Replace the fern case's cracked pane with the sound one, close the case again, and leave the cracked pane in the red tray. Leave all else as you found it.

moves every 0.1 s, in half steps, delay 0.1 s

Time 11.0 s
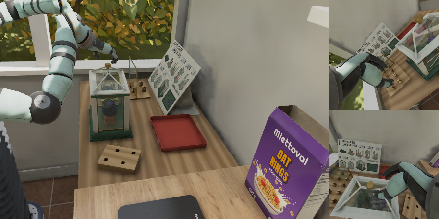C532 R451591482494580560600509497045t513510604i518568605m504568605e425595394 L419599533500600497403500475034t513484605i518438605m503437605e330572558

L499496494
hold
R498496496
hold
R498498499t500503500i500498500m500498500
R498510509t500506500i500495500m500495500
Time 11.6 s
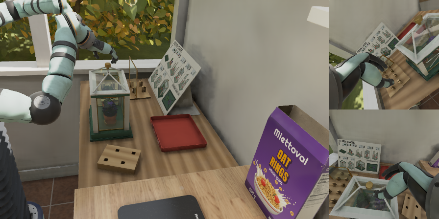C532 R451591482494580560600509497045t513510604i518568605m504568605e426595393 L419599533501600497403500475034t513484605i518438605m503437605e330572558

R500522520
R499530527500500497500t500501500i500499500m500500501
R497534530t500508499i500495499m500498500
R498532526t499500500i500499500m500499500
R498526519t500508499i500494499m500496499
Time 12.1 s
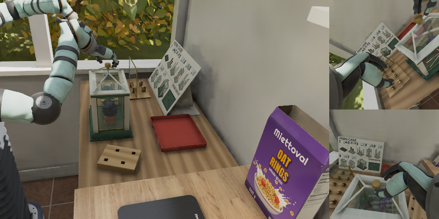C532 R452599489495580559600508497034t513517604i518563605m504564605e424598397 L419599533500600497403500475034t513484605i518438605m503437605e330572558

R498514509t500498500i500500501m500499500
hold
Rt500496501
Ri500501500
Rt500503500i500496499m500495500
Rt501511501i501494501m500494502
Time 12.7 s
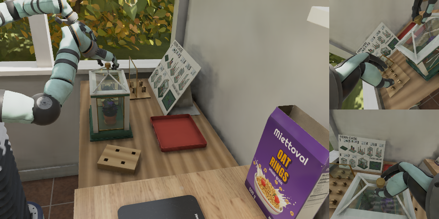C532 R452602491495580559600508497034t513516604i518562606m504563605e423600399 L419599533501600497403500475034t513484605i518438605m503437605e330572558

Rt501512500
Rt501510500i500494500m500493500
Rt501509499i499492499m500491499
Rt501513497i499491498
Rt502517496m500491498
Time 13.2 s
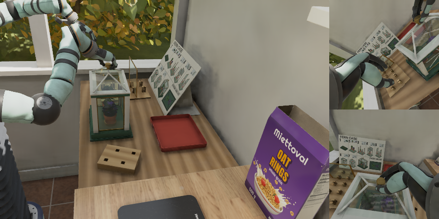C532 R451602491495580559600508497018t513525605i518556606m504554606e423600399 L419599533501600497403500475034t513484605i518438605m503437605e330572558

Rt501519495m500490496
hold
Rt500519495
Ri499491498m501492497
hold
hold
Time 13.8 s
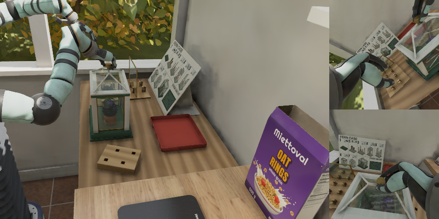C532 R451602491495580559600508498015t513527606i518557607m503552607e423600399 L419599533501600497403500475034t513484605i518438605m503437605e330572558

R498478496
R498458496
R501442488
R504438472
R513458441
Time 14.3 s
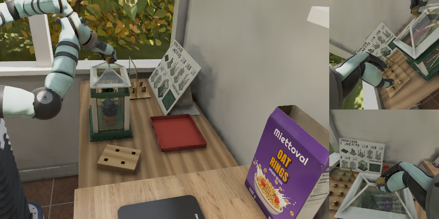C532 R452593490495580559600508497015t513528606i518558607m503552607e424596400 L420599533500600497403500475034t513484605i518438605m503437605e330572558

R523478412
R527492397
R529498394e507524419
R528498395e501524420
R527498397
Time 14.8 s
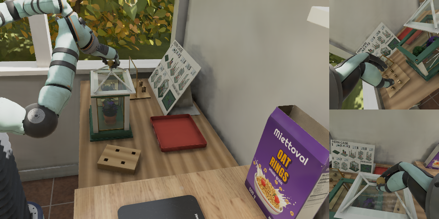C532 R459590465495580560600508497015t513528606i518558607m503552607e427597382 L420599532500600497403500475034t513484605i518438605m503437605e330572558

R528498395
R528500395
R528500395e484516427
R527500397e480516431
R525514403e476522436
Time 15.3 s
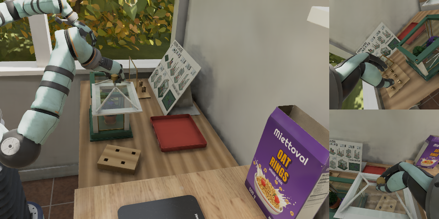C532 R467591437495580560600508498015t513528606i518558607m503552607e424601360 L419599532501600497403500475034t513484605i518438605m503437605e330572558

R521532418
R511558453
R503578487
R498588503500500500500e469566504
R495588509
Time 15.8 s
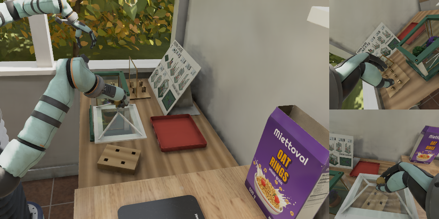C532 R471606423495580560600508498015t513528606i518558607m503552607e416612347 L420599532500600497403500475034t513484605i518438605m503437605e330572558

R493588509
R494588508
R495584506
R495580506
R495564506
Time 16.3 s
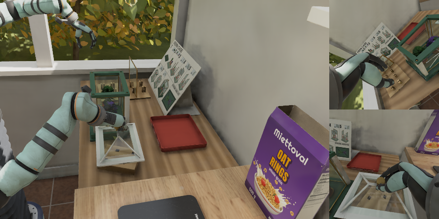C532 R470632426495580560600508498015t513528606i518558607m503552607e407628348 L420599532500600497403500475034t513484605i518438605m503437605e330572558

R496542505
R496518502
hold
hold
hold
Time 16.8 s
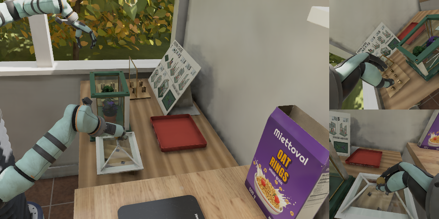C532 R470640427495580560600508498015t513528606i518558607m503552607e403633349 L420599532500600497403500475034t513484605i518438605m503437605e330572558

hold
hold
hold
R499494502
hold
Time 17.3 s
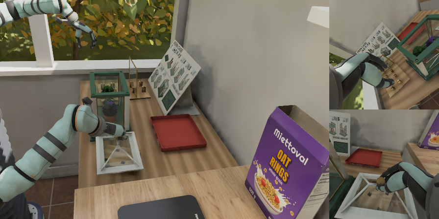C532 R470640427495580560600508498015t513528606i518558607m503552607e403633349 L420599532500600497403500475034t513484605i518438605m503437605e330572558

hold
R497496498
R496498499
R492510504503498502500
R489524507506496505500
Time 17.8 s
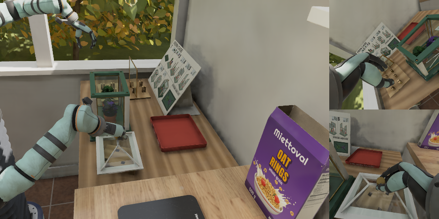C532 R470641427494580560600509498015t513528606i518558607m503552607e403633349 L420599532500600497403500475034t513484605i518438605m503437605e330572558

R492526504505498504500
R496518502
R497508500
hold
hold
